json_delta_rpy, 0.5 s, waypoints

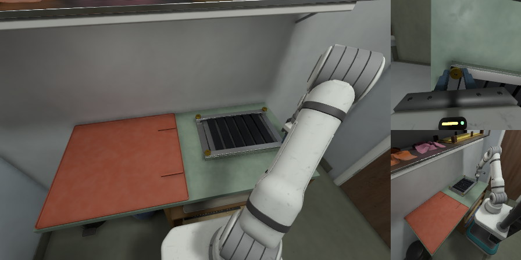R 445 -404 874, 0 0 -100, -23 97 0, 34. Base. Camera 2 135 1519, 67 -13 -73, -19 -98 0

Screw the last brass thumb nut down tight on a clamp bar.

{"arm": {"position": {"x": 0.6, "y": 0.1, "z": 0.1}, "rotation": {"roll": 0.2, "pitch": 0.2, "yaw": 62.1}}, "base": {"forward": 0.1, "left": 0.0, "turn_left": 0.0}}
